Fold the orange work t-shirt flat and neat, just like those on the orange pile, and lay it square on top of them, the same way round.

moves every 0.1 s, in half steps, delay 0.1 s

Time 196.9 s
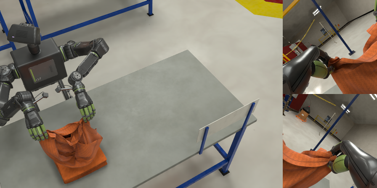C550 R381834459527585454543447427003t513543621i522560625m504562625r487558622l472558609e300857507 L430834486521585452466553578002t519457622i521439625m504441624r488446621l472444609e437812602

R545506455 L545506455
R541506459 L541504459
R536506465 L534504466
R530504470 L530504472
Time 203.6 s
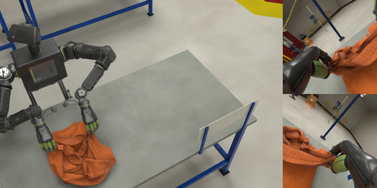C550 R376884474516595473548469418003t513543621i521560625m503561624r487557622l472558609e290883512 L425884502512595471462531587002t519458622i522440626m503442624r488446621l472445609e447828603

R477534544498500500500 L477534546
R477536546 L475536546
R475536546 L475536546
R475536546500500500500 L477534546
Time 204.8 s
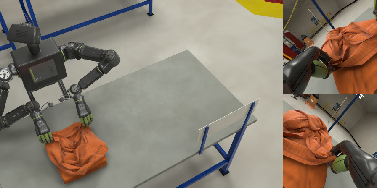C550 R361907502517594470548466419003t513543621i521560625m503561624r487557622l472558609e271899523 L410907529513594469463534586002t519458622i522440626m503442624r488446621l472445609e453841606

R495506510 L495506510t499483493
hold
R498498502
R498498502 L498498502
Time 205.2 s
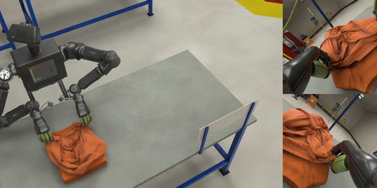C550 R360909503517594471548466419003t513543621i521560625m503561624r487557622l472558609e270899523 L409909531513594469463534586002t519458623i522440626m503442624r488446621l472445609e453841606

Li499515495r500501500
hold
hold
Lt499482492m501505498l500501500
R500498500
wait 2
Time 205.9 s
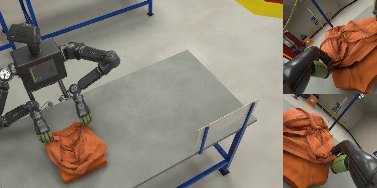C550 R360909503517594471548466419003t513543621i521560625m503561624r487557622l472558609e270899523 L409909531513594469463534586002t519458623i522440626m504442624r488447621l472446609e453841606

R500498502
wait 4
R496502506502500500500 L498502506502500502500
R495506508504500502500 L495506508504500502500
R495508508504500504500 L495508510506500502500
R495508510506500504500e502496496 L495508510506500504500
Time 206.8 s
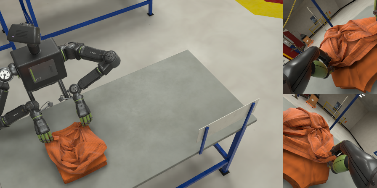C550 R360910504516595473548468418003t513543621i521560625m503561624r487557622l472558609e270900524 L409910532513595471462532587002t519458623i522440626m504442624r488447621l472446609e453842606

R495508510506500504500 L495508510506500504500
R495506508506500504500 L493508511508500503500
R495506510506500504500 L493508511m500506498
R495506510506500504500t504514494 L495510510506502502500t499482492
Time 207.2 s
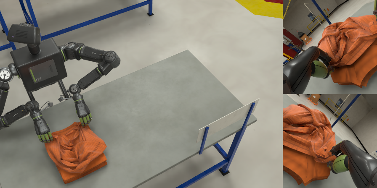C550 R359912506514596477549473417003t513542622i521560625m503561624r487557622l472558609e270899523 L408911533510596475461527588003t519459623i522440626m504442624r488447621l472446609e452842606

Rt504509497i499492498m501496499r501500500l500501500 L495510510506502502500t498488495i498511496m500504499r500498500l500498501
R498500504t503497501i499499500m501500500r501504500l500505500 Lt497501499i499503498m501499500r500493500l499493501
R498500504502500502500t502489503i500503501m500502501r500506500l500507500 L497506508504500502500t497510501i499498499m501495500r500490500l501492500
R498498504t501486502i500506500m500505501r500508500l500508500 Lt497510501i500498499r500491500l500492500
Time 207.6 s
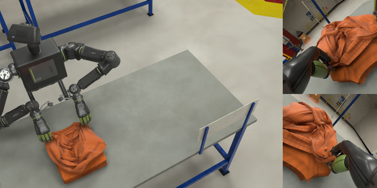C550 R358913507513597479549476416005t514541622i521560625m504561625r488558622l472560609e270900523 L407912534510597477462525589005t517460623i521439626m504441625r488445621l472443610e453842606

Rt501487501i500507500m500505500 L498502504t498512501i500497499m500493500r500493500l500492500
R498496502t500493500m500504500r500504500l500504500 L498500504502500500500t499509500i500496499m500492500r500494500l500493500
Ri500504500m500503500r500504500l501504500 L498500502504500500500i500495499m500491500r500495500l501494500
R498496502502500502500t500497500i500504500m500505500r500505500l501505500 L500500502t500507501i500494500m500491501r500494500l501494500
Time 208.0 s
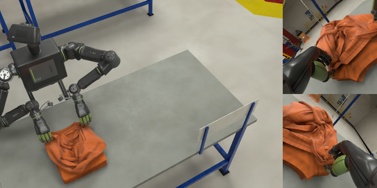C550 R358913508512597480549477416026t515526624i521567625m504566625r488566622l472568609e270900523 L407912535509597478461524589024t515472624i521433625m504434625r488434621l472432609e452841606

Rl500504500 L500498502t500505501i500494500m500497501l500496500
R500498504t500495500i500504500m500505500r500505500l500505500 L500498504500500502500t500507500i500493500m500498500r500495500l500496500
R498498504 Lt501507500m499500500l500497500
R498496504t500495500i500504500m500504500r500505500l500504500 L498498502502500500500t501509500i500494500m500498500r500496500l500495500
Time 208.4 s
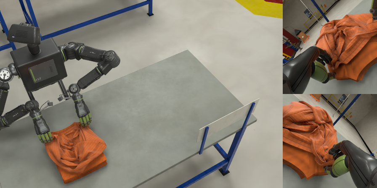C550 R358912508511598481550478416034t515523624i521571625m504571625r488572622l472574610e270899523 L406912535508598480461522590036t515477624i521426625m504427625r488428621l472426609e452841606

R498496502502500500500i500503500m500503500r500503500 L498498502m500498500l500497500
Lt500506500i500497501
L500498502
Li500500501
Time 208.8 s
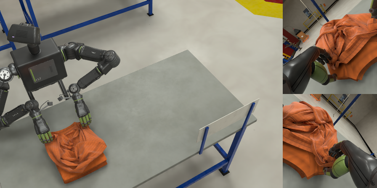C550 R358912508511598482550479416042t515518624i521575625m504576625r487576622l472578610e270899523 L406912536508598481461521590046t515484624i521421625m504424625r488424621l472422610e452841606

Lt500498500
Lt500496500i500501500
Li500501500
Lt500497500i500502500
R500494504500500502500 L500494502t500497500
R498490504 L500490502
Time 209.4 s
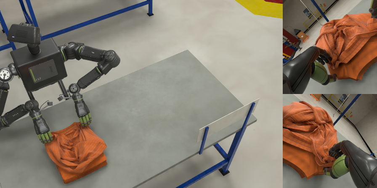C550 R357912508511598482550479416043t515518624i521575625m504576625r487576622l472578610e270899523 L406912536508598481461521590045t515484624i521423626m504424625r488424621l472422610e452841606

R498482502 L498482502502500502500i500501500
R498472502502500502500 L498472502504500502500
R498462502504498502500 L500462502504500502500e497466510
R500452500504496502500 L502454502504500502500
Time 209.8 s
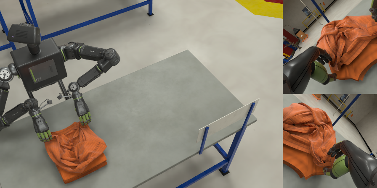C550 R357908508509598483550481416043t515518624i521575625m504576625r487576622l472578610e272898521 L406907536508598483461519590043t515482624i521424626m504424625r488424621l472422610e452838607

R500442494506498504500 L506444500506500502500
R501436488506498506500 L512436495506500504500t500501500
R503432482506496506500e524452470 L517430489506500504500
R504430476506496504500e512432467 L521430486508500503500
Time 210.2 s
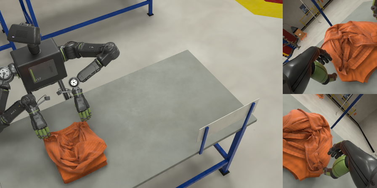C550 R358893506506599489553487416043t515518624i521575625m504576625r487576622l472578610e279889515 L409893535505599488461513591043t515482624i521424626m504424625r488424621l472422610e452827613

R504428468506496504500e504418468 L525428482508500503500
R505430464506496504500e500416472 L528430478508500503500
R507434459506496504500e505424480 L532434474508500501500
R509434453508498503500e513440485 L536436469506500504500
